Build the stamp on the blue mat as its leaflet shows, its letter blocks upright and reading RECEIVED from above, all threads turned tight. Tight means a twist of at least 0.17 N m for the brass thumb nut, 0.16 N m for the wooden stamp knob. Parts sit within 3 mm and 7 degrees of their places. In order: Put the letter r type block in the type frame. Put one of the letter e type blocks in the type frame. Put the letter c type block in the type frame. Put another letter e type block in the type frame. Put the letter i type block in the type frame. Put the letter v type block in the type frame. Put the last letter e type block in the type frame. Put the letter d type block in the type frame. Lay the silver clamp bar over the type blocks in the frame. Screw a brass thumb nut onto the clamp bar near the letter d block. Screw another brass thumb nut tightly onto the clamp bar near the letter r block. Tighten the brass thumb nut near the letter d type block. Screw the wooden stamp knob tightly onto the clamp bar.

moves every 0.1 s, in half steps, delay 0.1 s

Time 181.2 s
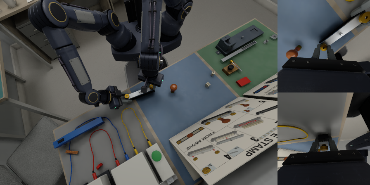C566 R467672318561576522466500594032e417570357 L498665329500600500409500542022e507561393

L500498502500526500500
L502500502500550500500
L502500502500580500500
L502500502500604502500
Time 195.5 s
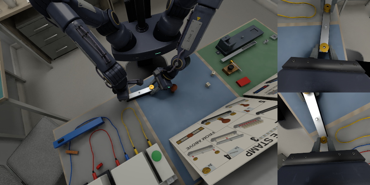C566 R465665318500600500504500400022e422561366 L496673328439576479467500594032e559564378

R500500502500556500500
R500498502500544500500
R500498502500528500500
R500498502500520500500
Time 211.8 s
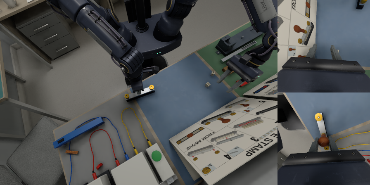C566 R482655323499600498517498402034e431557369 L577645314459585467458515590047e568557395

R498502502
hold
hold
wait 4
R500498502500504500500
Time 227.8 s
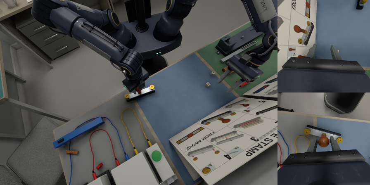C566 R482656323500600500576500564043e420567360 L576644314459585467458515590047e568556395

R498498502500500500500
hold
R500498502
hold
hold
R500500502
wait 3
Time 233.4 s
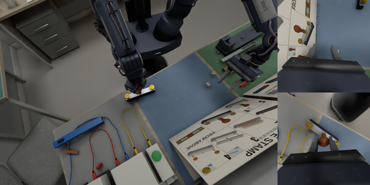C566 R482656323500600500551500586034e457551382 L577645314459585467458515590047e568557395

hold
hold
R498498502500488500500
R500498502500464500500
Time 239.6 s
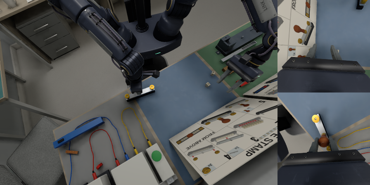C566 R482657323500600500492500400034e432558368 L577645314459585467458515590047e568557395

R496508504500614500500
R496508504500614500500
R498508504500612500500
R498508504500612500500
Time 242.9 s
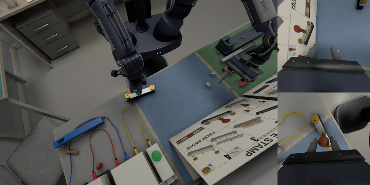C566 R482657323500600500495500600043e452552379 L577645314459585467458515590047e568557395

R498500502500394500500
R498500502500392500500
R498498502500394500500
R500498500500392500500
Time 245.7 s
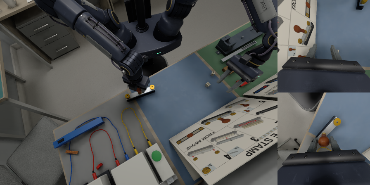C566 R482657323500600500590500457035e426561364 L577645314459585467458515590047e568557395

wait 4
R498500502
R498504502
R498506502500512500500
R498508502500532500500
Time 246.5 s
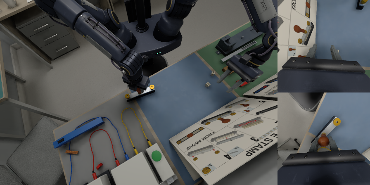C566 R482657323500600500590500457034e426561364 L577644314459585467458515590047e568557395

R498508502500560500500
R498508502500592500500
R498508502500610500500
R498508504500616500500
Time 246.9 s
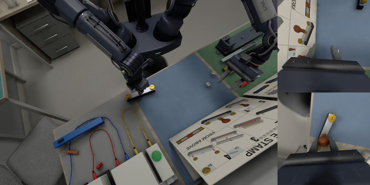C566 R482657323500600500565500424034e429560366 L577645315459585467458515590047e568557395

R498508504498606500500
R498508504500582500500
R498508504500568500500
R498506504500562500500
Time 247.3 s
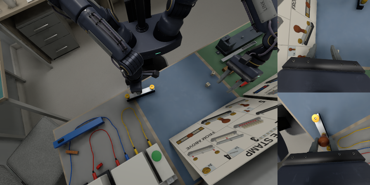C566 R482657323500600500496500400034e432557368 L577645314459585467458515590047e568557395

R498506504500562500500
R498506504500562500500
R498506504500562500500
R498506504500562500500
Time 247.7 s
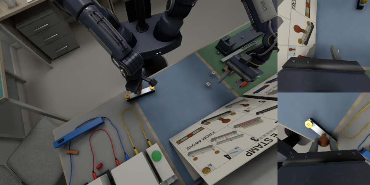C566 R482657323500600500452500412034e435556370 L577645314459585467458515590047e568557395

R498506504500562500500
R498506504500560500500
R498506504500560500500
R498506504500562500500
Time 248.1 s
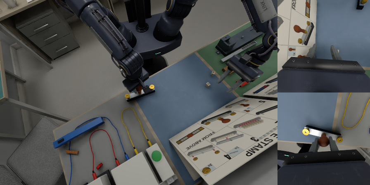C566 R482657323500600500418500442034e437555372 L577645314459585467458515590047e568557395

R498506504500562500500
R498506504502562500500
R498506504502560500500
R500506504500562500500
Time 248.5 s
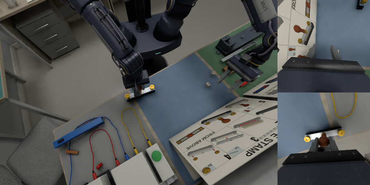C566 R482657323501600499401500485034e440554373 L577645314459585467458515590047e568557395

R500506504500562500500
R500506504502562500500
R500506504502560500500
R500506504500562500500
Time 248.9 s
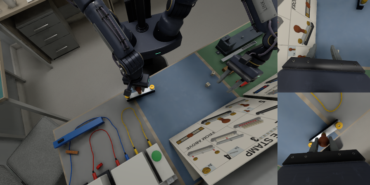C566 R482657323500600500404500529034e443553375 L577645314459585467458515590047e568557395

R498506504500554500500
R498498502500492500500
hold
hold
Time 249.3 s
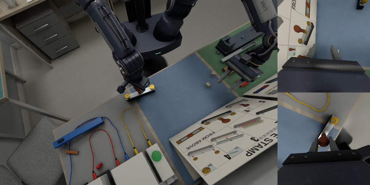C566 R482657324500600500414500551034e445553376 L577645314459585467458515590047e568557395

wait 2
R500504502
R500506502500504500500
R500508502500522500500
R500508502500540500500
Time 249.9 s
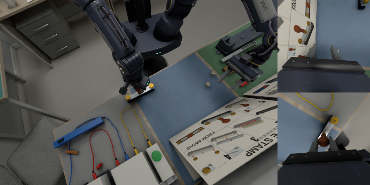C566 R482657323500600499411500546034e445553376 L577644315459585466458515590047e568557395

R500502502500532500500
R500498502500514500500
hold
hold
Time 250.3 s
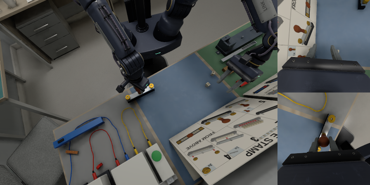C566 R482657323500600500422500562034e446552376 L577645314459585467458515590047e568557395

R498496502500502498516
hold
hold
hold
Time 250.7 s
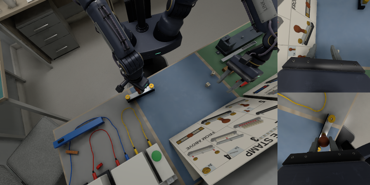C566 R482657323500600500422501563036e446552376 L577645314459585467458515590047e568557395

hold
R500500500
R500496500
R498476502
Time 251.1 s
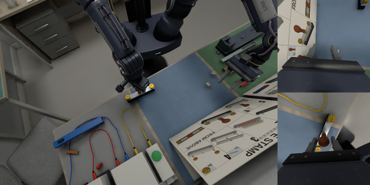C566 R482657323500600500422501563050e446552376 L577645314459585467458515590047e568557395

R496452504498500500500
R489428511484504493500
R477414520469510486500
R460408527455514483500
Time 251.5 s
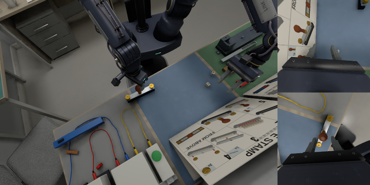C566 R481645325504600491424509564050e441549383 L577645314459585467458515590047e568557395

R450414527447518482500
R448416528442518478500
R456422527446514478500
R465436522459512481500
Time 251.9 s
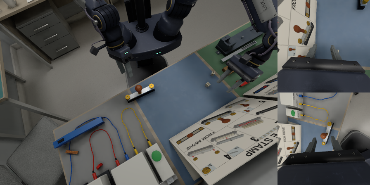C566 R471627331515587452436545562050e414548408 L577644315459585467458515590047e568557395

R475456516473508486500
R487478509487504493500
R496492504
hold
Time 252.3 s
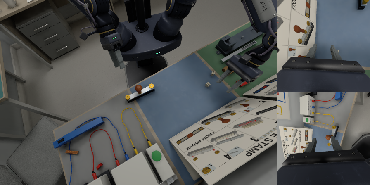C566 R466619333519576438444561556050e398556420 L576644314459585467458515590047e568557395

hold
hold
hold
hold
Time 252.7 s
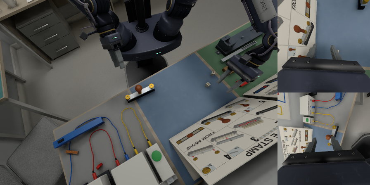C566 R467618333519576438443560556050e398556420 L576644314459585467458515590047e568557395

hold
hold
hold
hold
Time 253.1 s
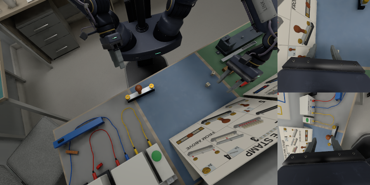C566 R467618333519576438443560556050e398556420 L576644314459585467458515590047e568557395

done
